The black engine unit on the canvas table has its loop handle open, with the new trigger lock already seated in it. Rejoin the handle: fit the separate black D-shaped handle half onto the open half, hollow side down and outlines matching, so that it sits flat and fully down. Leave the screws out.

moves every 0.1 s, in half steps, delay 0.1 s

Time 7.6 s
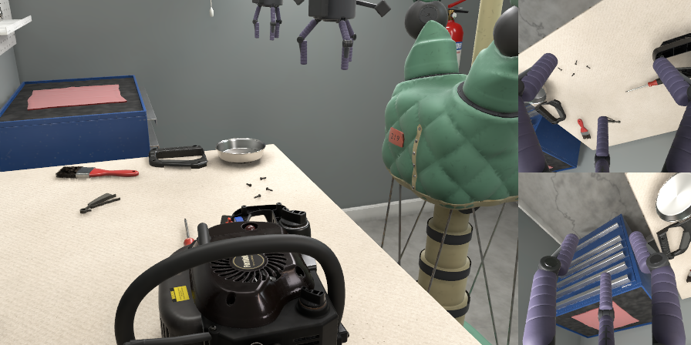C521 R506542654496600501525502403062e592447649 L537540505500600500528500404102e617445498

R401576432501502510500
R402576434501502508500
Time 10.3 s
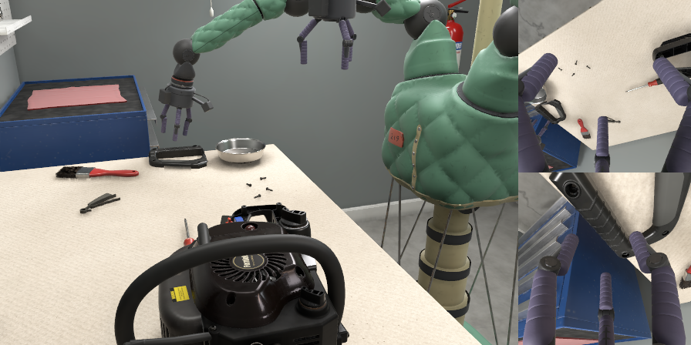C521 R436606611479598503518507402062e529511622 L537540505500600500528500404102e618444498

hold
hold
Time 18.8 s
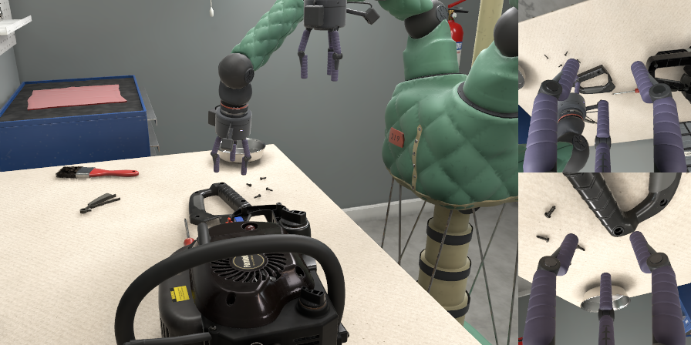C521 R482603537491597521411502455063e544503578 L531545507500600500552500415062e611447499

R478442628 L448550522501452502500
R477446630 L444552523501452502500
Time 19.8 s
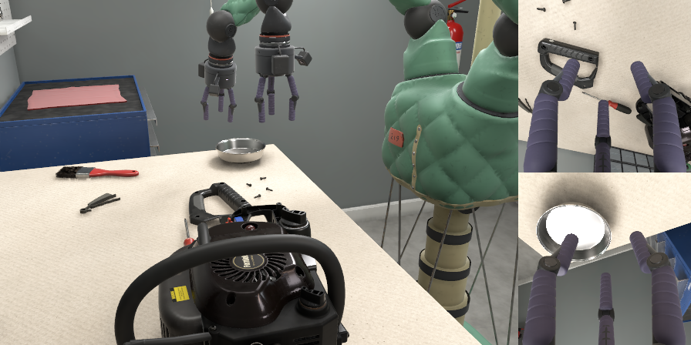C521 R472585586492598521411502455063e545483610 L507569516501600500595499470062e583465504

L442566522498454501500
L442566522498452501500
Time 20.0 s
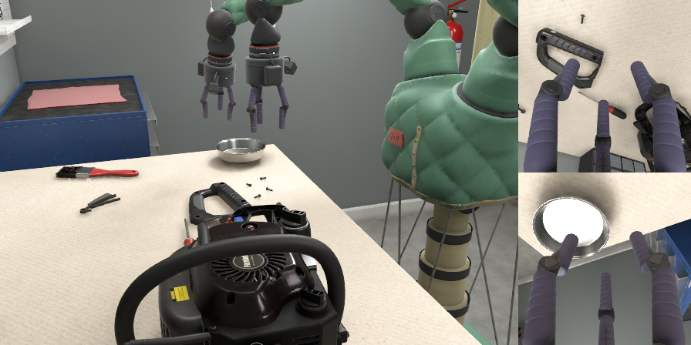C521 R471585588492597521411502455063e545483611 L502575517501600500599500483062e577470506

R502496499 L442566522501452502500
L442568522501452502500
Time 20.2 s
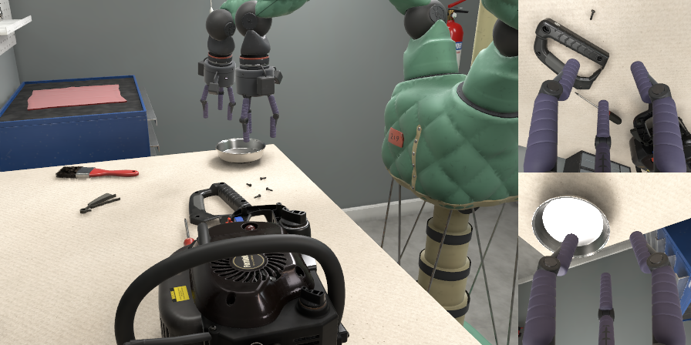C521 R472585588492597521411502455063e545483611 L496581519501600499600499497062e572476508

L446570520501452502500
L448572520501452502500
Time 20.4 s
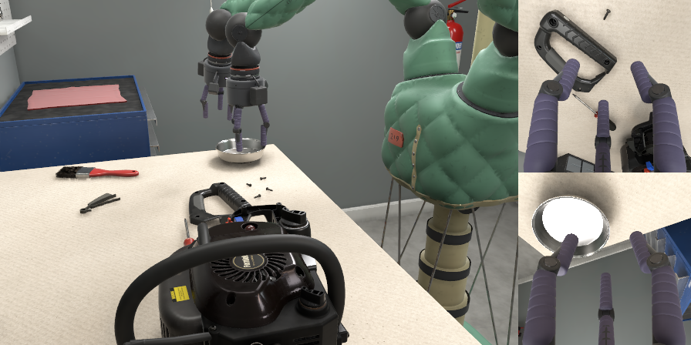C521 R471585588492597521411502455063e545483611 L491587521501600500599499511062e567482510

L455572515499454503500
L460568513499460503500
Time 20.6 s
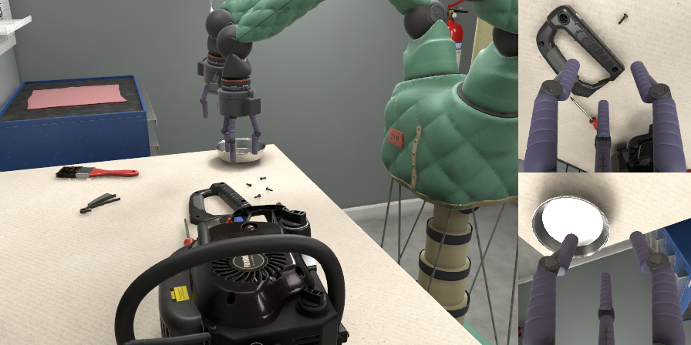C521 R471585588492597521411502455063e545483611 L486593523501600500597499525062e563490512

L473556509499470503500
L485542505
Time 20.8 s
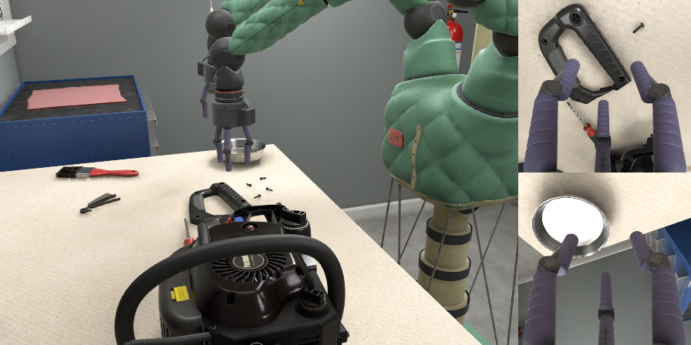C521 R471585588492597521411502455063e545483611 L483599524501600500593499537062e559496514

L494524502
L500510500501498502500
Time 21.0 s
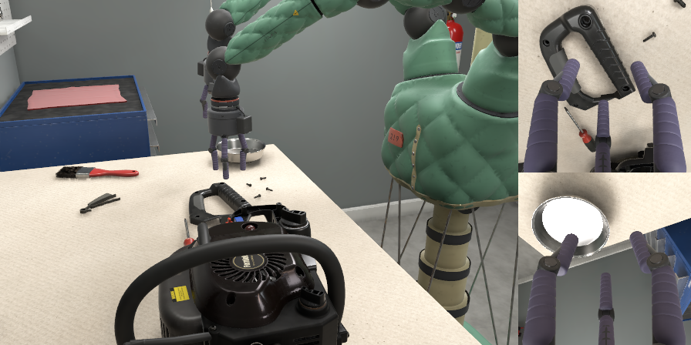C521 R471585588492597521411502455063e545483611 L481604525501600500590500544062e557501515

hold
hold
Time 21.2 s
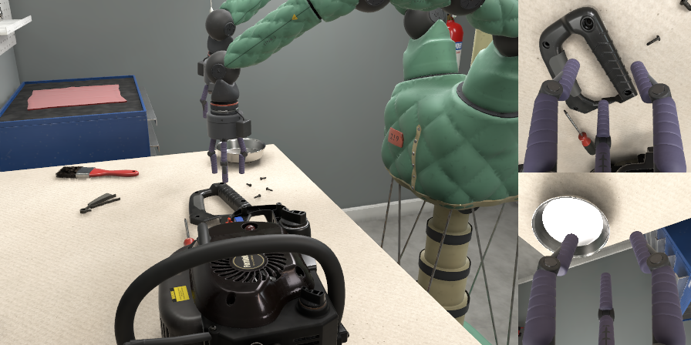C521 R471585588492597521411502455063e545483611 L480605525500600500590500544062e557502515

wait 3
R504496499
R503496497 L506494498
hold
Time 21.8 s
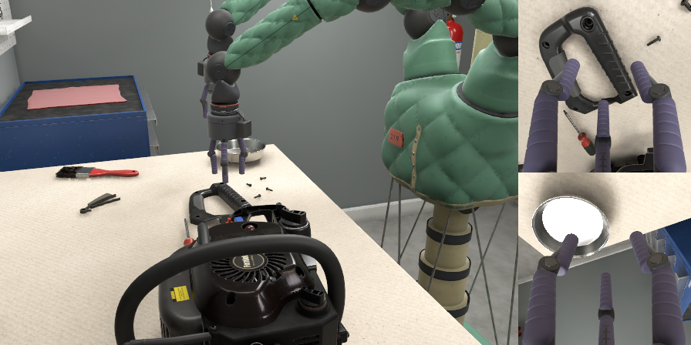C521 R471585588492597521411502455063e545483611 L480605525500600500590500544062e557502515

hold
hold
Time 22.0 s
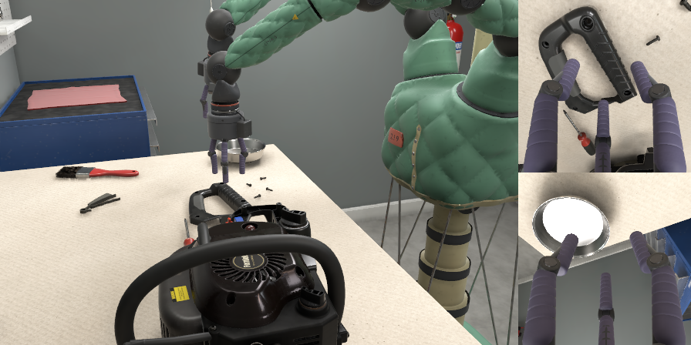C521 R471585587492597521411502455063e545483611 L481605525500600500590500544062e557502515

L502508499
L502522499
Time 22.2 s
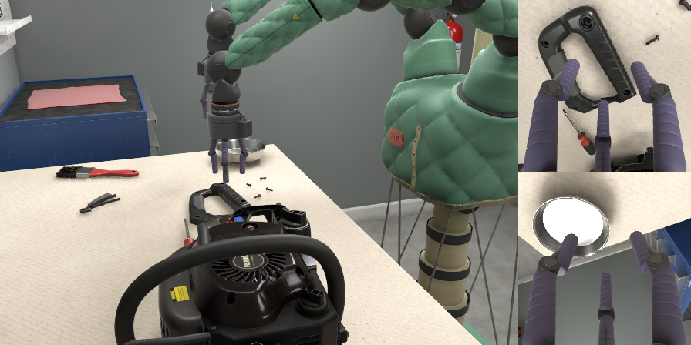C521 R471585587492597521411502455063e545483611 L481605525500600500590500544062e557501515

R504498499 L502540499
L504548499
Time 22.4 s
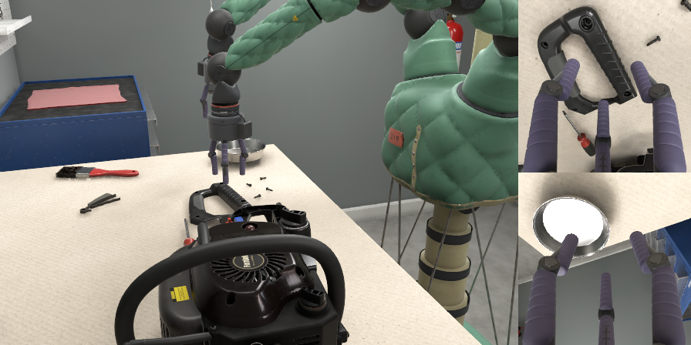C521 R471585587492597521411502455063e545483611 L481607525500600500590500544062e557503515

L504552499
L504546499
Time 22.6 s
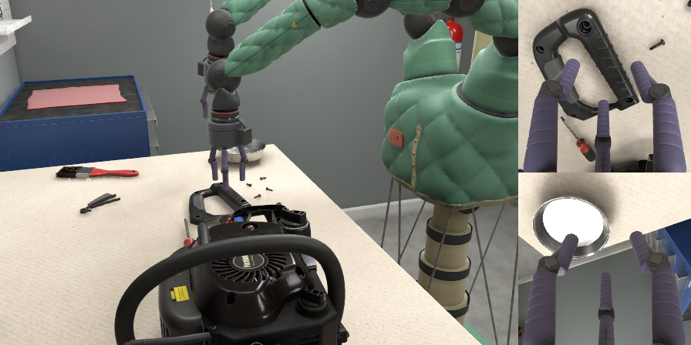C521 R471585587492597521411502455063e545483611 L481611525500600500590500544062e556506515

L504534501
L503522501
